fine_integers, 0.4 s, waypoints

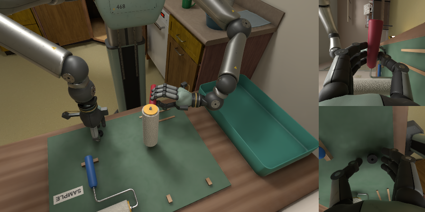R 458 -269 37, -3 1 -100, -99 16 4, 45, tips 0 -33 145, 23 30 147, 0 30 146, -23 30 147. L 444 -21 126, -45 -89 -5, 3 4 -100, 21, tips 0 22 144, 23 -17 146, 0 -17 146, -23 -17 146. Base. Camera 949 -224 677, -62 27 -74, 37 93 3
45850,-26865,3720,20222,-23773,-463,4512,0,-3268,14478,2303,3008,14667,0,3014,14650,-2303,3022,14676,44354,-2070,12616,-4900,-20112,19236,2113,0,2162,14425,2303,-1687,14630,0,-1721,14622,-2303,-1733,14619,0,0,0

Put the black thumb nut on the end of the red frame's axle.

45855,-26860,2966,20213,-23787,-484,3324,0,-2684,14380,2303,2616,14616,0,2666,14599,-2303,2579,14625,44352,-2070,12619,-4884,-20090,19231,619,0,-945,12920,2303,9,13971,0,113,13880,-2303,164,13838,-1,-7,-3
